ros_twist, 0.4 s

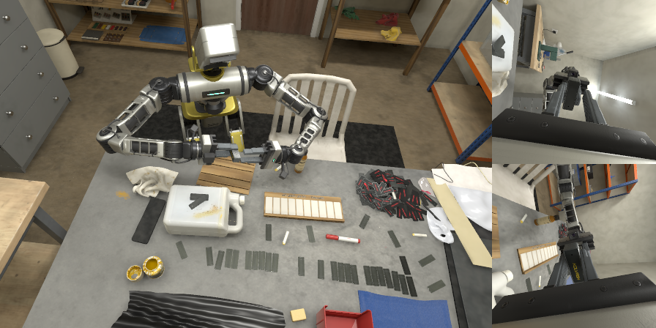R 440 0 1009, 2 97 -24, -1 24 97, 24. L 468 36 1003, 3 -97 25, -1 25 97, 35. Base. Camera 1090 -158 1848, -56 18 -81, 25 97 4

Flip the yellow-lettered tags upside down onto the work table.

right_twist: {linear: {x: 0.000, y: 0.000, z: 0.000}, angular: {x: 0.00, y: 0.00, z: 0.00}}
right_gripper: {position: 0.000}
left_twist: {linear: {x: 0.004, y: -0.079, z: 0.018}, angular: {x: 0.00, y: 0.00, z: 0.00}}
left_gripper: {position: 0.035}
cmd_vel: {linear: {x: 0.000, y: 0.000}, angular: {z: 0.000}}
